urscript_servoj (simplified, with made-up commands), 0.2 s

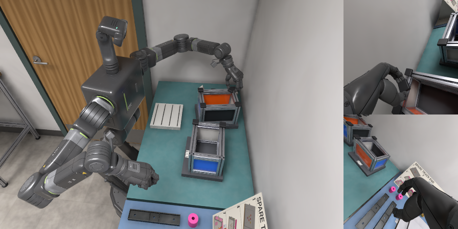R joints 145 104 -109 124 100 -88 1, 301 -398 1173, 0 0 -100, 91 42 0, 43, tips 15 18 124, 24 75 126, 6 76 125, -10 40 66, -22 39 59. L joints 85 65 -74 95 84 -64 6, 527 322 1099, 1 0 -100, -91 41 -1, 27, tips 15 -24 124, 23 -66 125, 6 -66 125, -10 -43 56, -22 -42 51. Torso joints 365. Base. Camera 548 -735 1904, -25 67 -70, 95 32 -3
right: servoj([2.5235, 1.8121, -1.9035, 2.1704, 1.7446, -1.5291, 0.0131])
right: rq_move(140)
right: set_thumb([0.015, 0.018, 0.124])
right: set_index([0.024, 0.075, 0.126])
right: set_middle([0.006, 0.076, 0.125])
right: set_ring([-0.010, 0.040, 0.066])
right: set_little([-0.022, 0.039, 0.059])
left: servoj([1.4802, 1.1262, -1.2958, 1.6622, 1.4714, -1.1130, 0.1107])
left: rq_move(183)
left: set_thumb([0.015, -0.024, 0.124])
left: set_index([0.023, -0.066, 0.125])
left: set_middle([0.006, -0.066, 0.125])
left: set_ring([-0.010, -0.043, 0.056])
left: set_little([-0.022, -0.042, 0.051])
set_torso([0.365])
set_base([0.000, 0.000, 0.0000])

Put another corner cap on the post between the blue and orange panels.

right: set_index([0.024, 0.076, 0.126])
right: set_little([-0.021, 0.039, 0.058])
left: servoj([1.4841, 1.0222, -1.2782, 1.7076, 1.4777, -1.1401, 0.1084])
left: rq_move(221)
left: set_thumb([0.018, -0.050, 0.115])
left: set_index([0.022, -0.052, 0.121])
left: set_middle([0.006, -0.054, 0.120])
left: set_little([-0.022, -0.042, 0.050])
set_base([0.000, 0.000, -0.0001])
